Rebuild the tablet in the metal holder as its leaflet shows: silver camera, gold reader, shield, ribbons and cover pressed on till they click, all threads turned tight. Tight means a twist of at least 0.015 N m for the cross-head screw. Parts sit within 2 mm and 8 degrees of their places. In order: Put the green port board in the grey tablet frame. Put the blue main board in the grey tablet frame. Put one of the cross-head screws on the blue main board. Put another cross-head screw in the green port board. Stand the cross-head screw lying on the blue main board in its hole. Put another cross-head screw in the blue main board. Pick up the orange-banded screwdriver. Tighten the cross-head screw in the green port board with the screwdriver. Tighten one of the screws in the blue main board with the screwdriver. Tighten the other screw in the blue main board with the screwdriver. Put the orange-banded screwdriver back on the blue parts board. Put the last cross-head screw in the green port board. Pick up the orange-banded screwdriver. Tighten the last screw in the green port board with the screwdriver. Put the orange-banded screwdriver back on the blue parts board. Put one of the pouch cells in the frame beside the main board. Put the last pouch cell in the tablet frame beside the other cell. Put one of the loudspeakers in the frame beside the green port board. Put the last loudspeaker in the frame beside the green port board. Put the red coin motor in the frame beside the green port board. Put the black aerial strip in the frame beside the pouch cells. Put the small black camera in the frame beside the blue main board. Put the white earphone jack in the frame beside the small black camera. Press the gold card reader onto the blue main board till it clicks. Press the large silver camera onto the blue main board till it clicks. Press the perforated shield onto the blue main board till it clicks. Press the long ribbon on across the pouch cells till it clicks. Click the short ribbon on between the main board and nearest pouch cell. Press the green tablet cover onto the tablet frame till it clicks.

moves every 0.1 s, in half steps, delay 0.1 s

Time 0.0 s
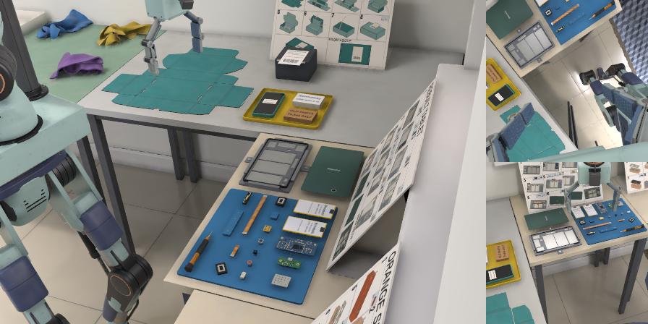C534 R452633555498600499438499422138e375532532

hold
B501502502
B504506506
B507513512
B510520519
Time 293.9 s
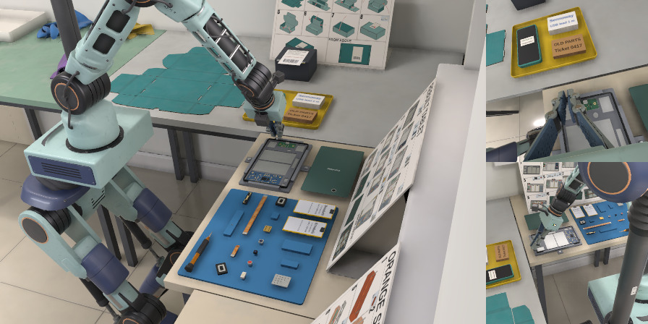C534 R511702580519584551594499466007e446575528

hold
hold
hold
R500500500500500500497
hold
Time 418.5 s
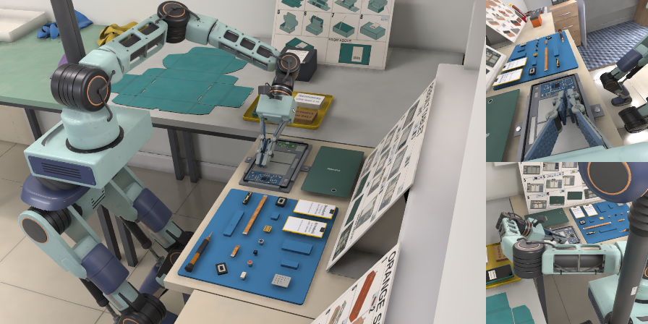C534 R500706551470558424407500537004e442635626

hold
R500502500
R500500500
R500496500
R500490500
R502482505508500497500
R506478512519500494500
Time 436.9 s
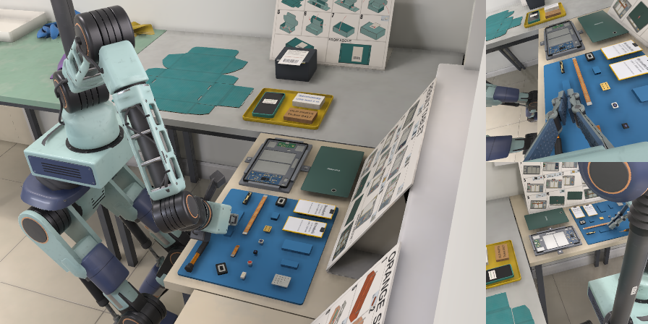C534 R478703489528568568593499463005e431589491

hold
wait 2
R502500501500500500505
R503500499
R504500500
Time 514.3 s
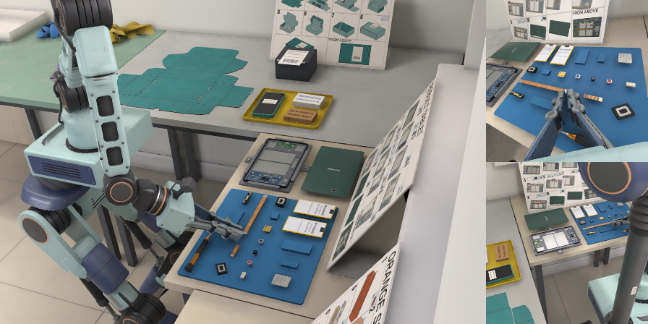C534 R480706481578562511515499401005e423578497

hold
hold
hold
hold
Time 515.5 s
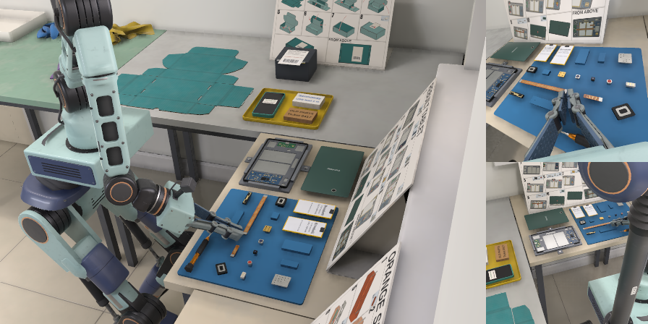C534 R480706481578562511515499401005e423578497

hold
hold
hold
hold
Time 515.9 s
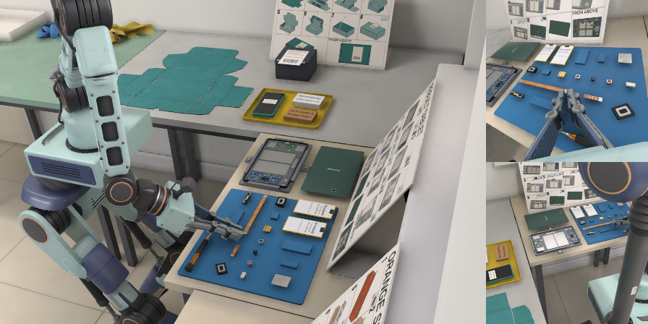C534 R480706481578562511515499401005e423578497

hold
hold
hold
hold
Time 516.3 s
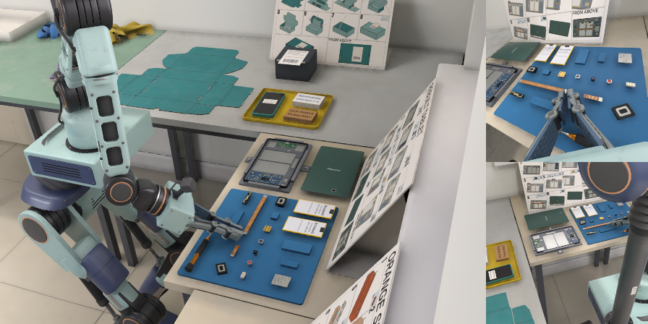C534 R480706481578562511515499401005e423578497

hold
hold
hold
R501500498
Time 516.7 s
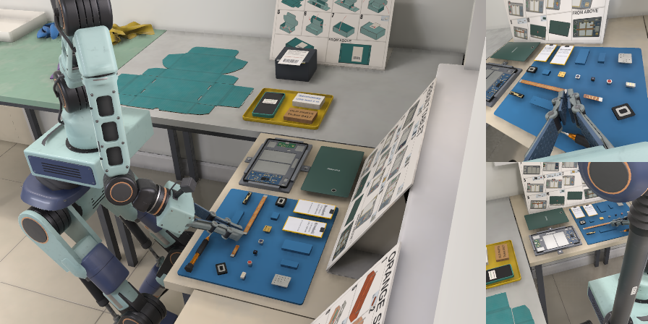C534 R480706481578562511515499401005e423578497

hold
hold
hold
hold
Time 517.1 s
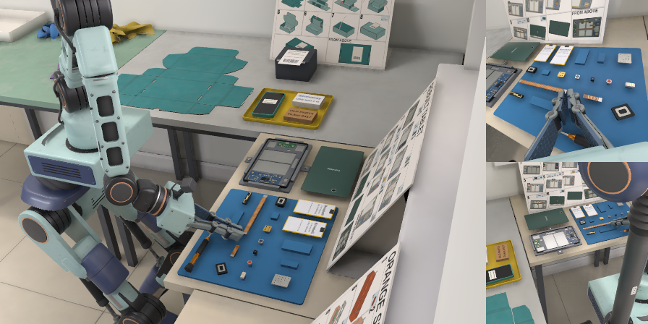C534 R480706481578562511515499401005e423578497

R501498498
hold
R500500500
hold
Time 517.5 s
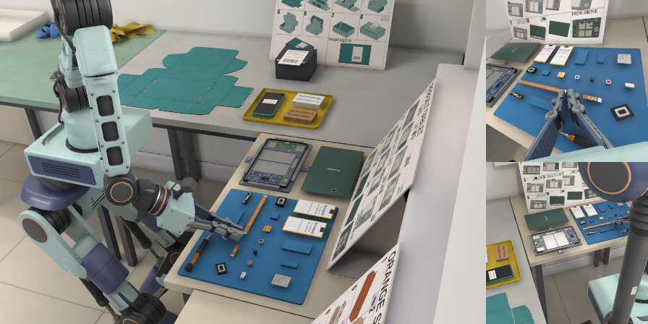C534 R480706481578562511515499401005e423578497

hold
hold
hold
R500498500
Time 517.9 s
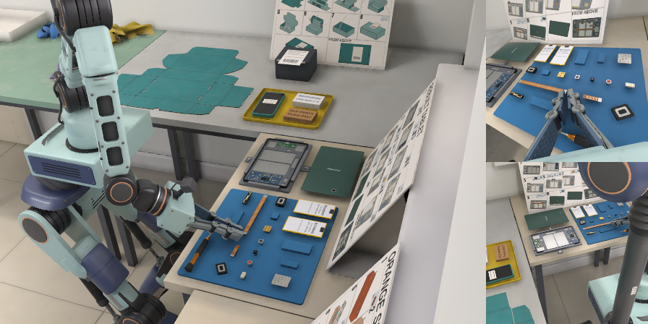C534 R480706481578562511515499401005e423578497

R500494500
R498496499500508500500
R500498500501516498500
R501500503499520497500
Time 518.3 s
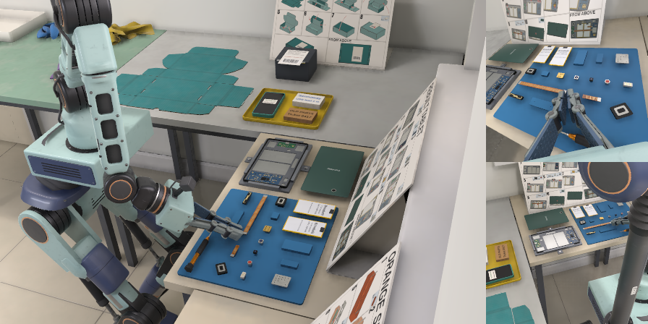C534 R480705481578562507509500400005e422577498

R499500502499520497500
R499500502501520498500e531498524
R499500502501520498500e554502535
R503500504500520500500e553502537
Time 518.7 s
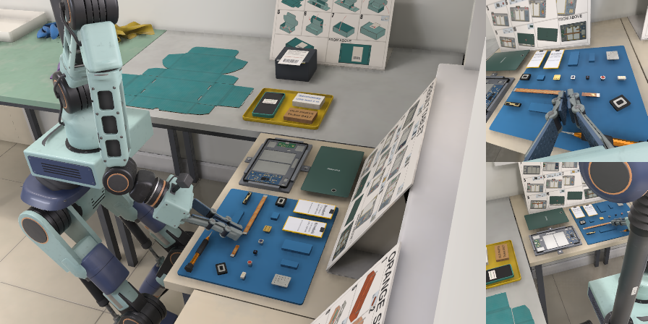C534 R480705482580560495494500400005e428577503

R500500500500520500500e541502529
R500502500498512499500
hold
hold
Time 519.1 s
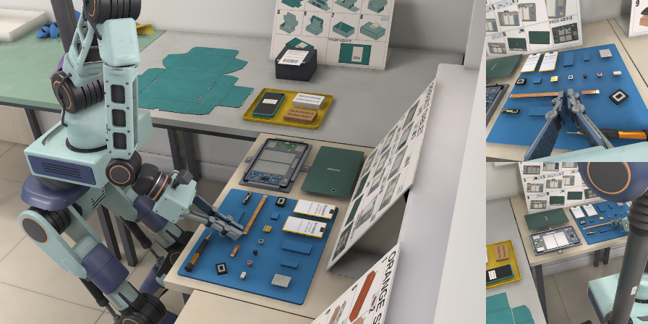C534 R480705482579560487485499401005e434578506

R500498500
hold
hold
R499500502
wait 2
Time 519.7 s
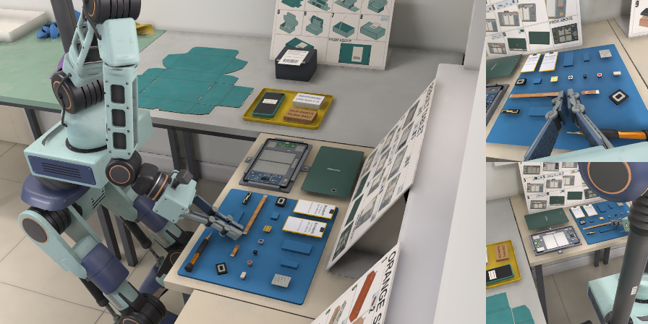C534 R480705482579560487485499401005e434577506

hold
hold
R501500503
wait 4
R500502500500504500500e512502508
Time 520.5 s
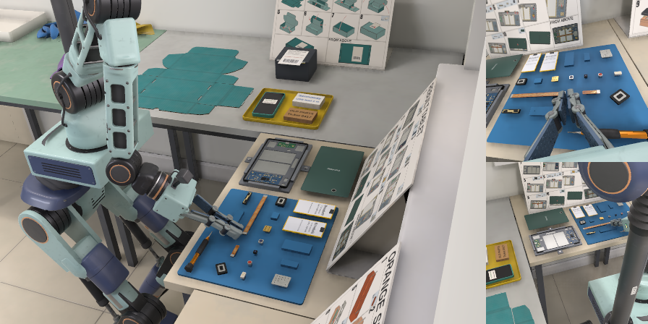C534 R480705482579560487485499401005e434577507

R500502500500508500500e516504512
R500502500e509502509
R499500497500502500500
hold
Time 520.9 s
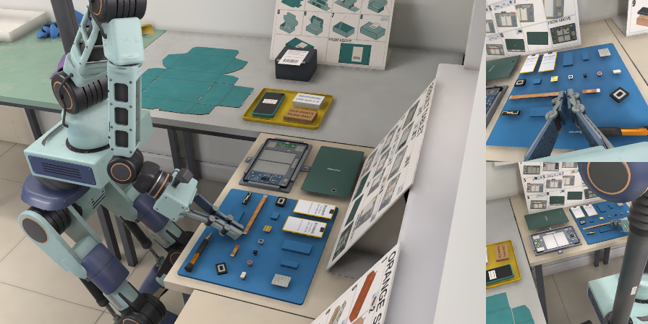C534 R480706482579560484481499402005e436578508

hold
hold
R500500500501498498500
R501500503500496496500e510508494
hold
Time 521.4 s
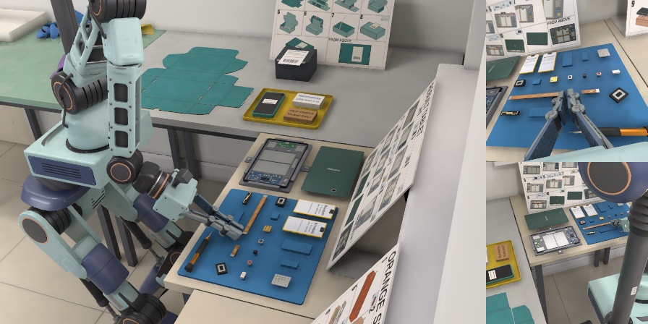C534 R480705482579559485482500402005e437579508

hold
hold
R498500499500502500500
R500500500500504500500
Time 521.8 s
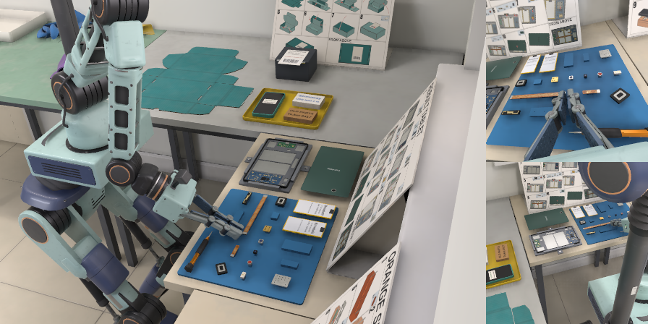C534 R480705482580558485482499402005e437579508

R500500500
hold
hold
hold
R501502498
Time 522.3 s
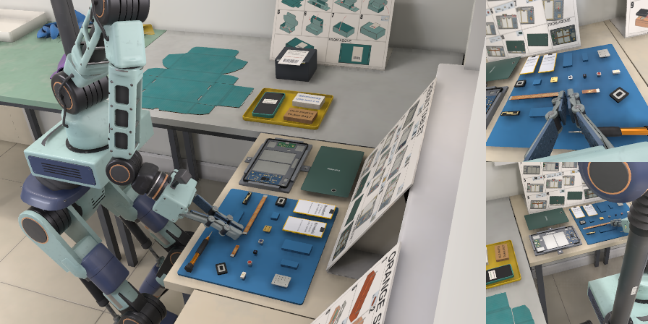C534 R480705482580558484481499402005e437579508

hold
R500502500
hold
hold
hold
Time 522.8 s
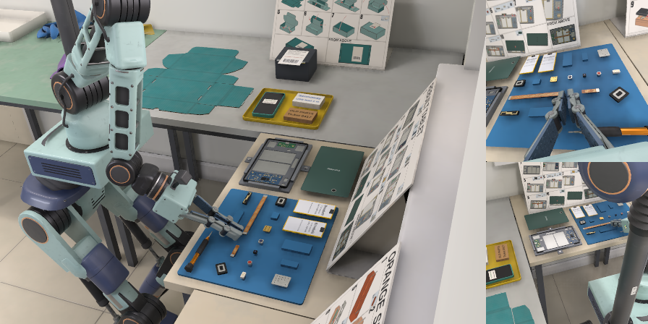C534 R480706482580558484481499402005e438579507

hold
R500502500
Re509504504
R500502500
R502502501
R500502500
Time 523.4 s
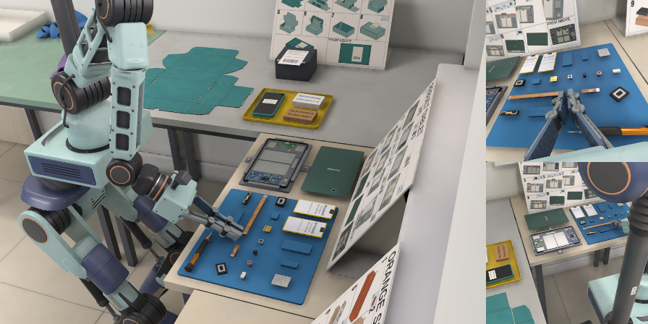C534 R480706482580558484481499402005e439580508

hold
hold
hold
hold
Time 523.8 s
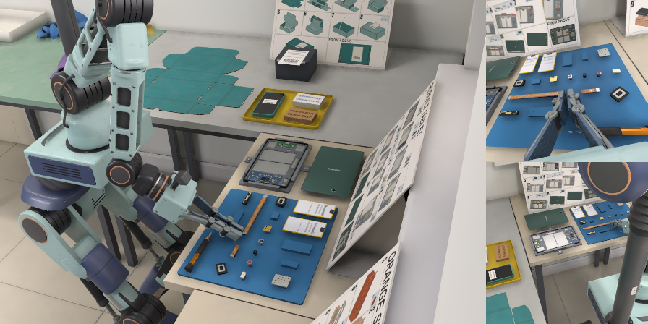C534 R480706482580558484481499402005e439580508

hold
hold
hold
hold
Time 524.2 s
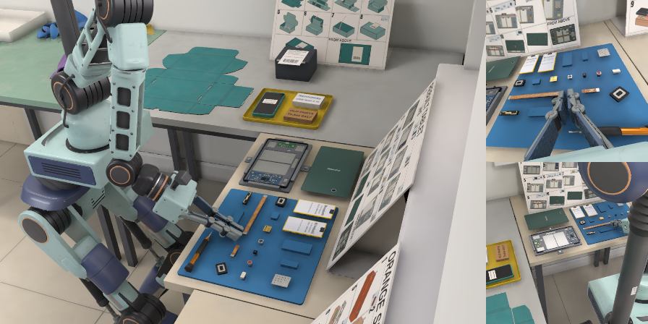C534 R480706482580558484481499402005e439580508

hold
hold
hold
hold
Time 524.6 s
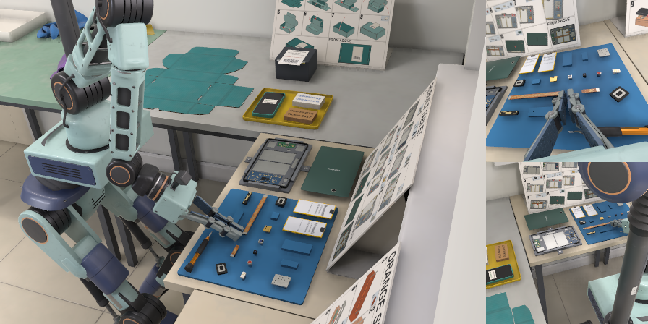C534 R480706482580558484481499402005e439580508

hold
hold
hold
hold
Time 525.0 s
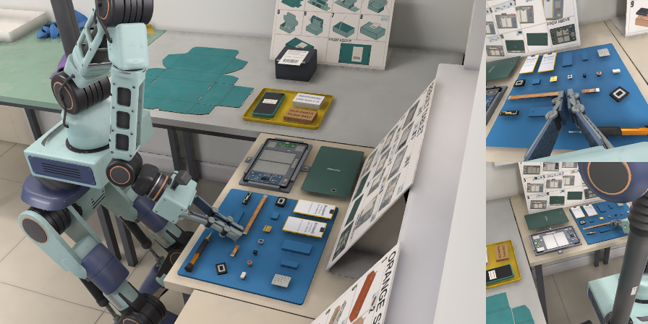C534 R480706482580558484481499402005e439580508

hold
hold
hold
hold
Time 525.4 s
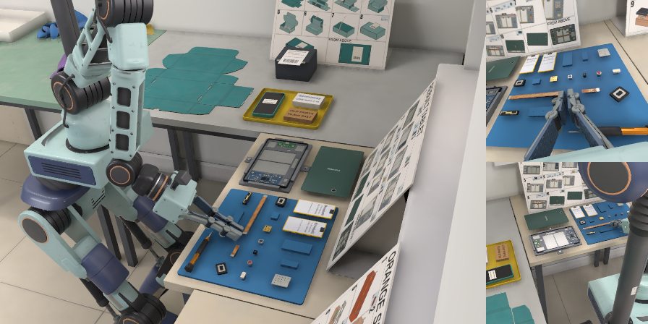C534 R480706482580558484481499402005e439580508

hold
hold
hold
hold
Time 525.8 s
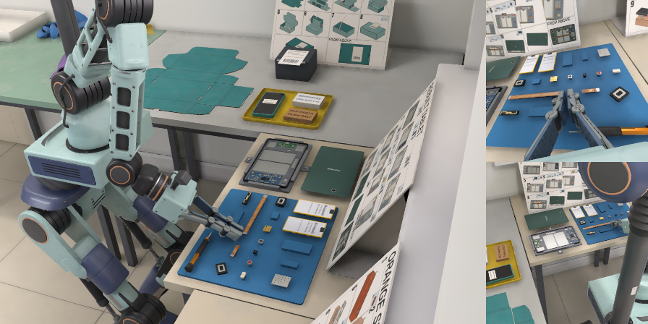C534 R480706482580558484481499402005e439580508

hold
hold
hold
hold
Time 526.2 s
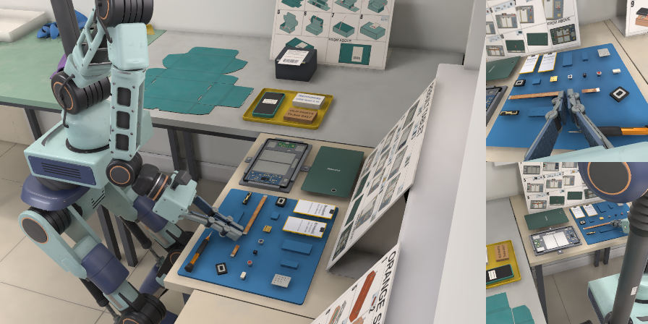C534 R480706482580558484481499402005e439580508

hold
hold
hold
hold
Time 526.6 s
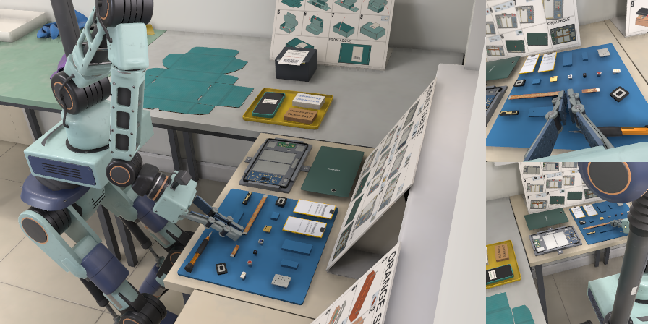C534 R480706482580558484481499402005e439580508

R501502498499500497500e512506499
Re520514501
R502502501499500497500
R502504501
